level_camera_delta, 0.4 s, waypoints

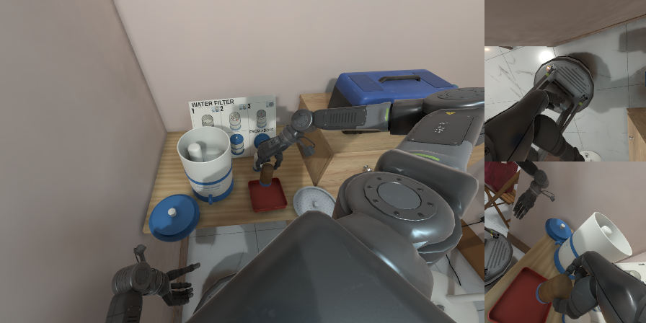R 94 544 427, 0 100 -1, -99 0 -12, 27, tips 15 16 124, 15 73 125, 6 45 63, -10 43 56, -22 41 51. L -176 752 103, 80 50 32, 34 -83 44, 96, tips 15 12 123, 21 -106 124, 4 -106 125, -13 -107 122, -28 -104 102. Base. Head -39 50. Camera 734, 0 76 65, 100 0 0

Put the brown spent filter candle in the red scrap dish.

R511548498501512500485t500515498i502483496m500499500r500500500l501499501 L500500500 B500500500
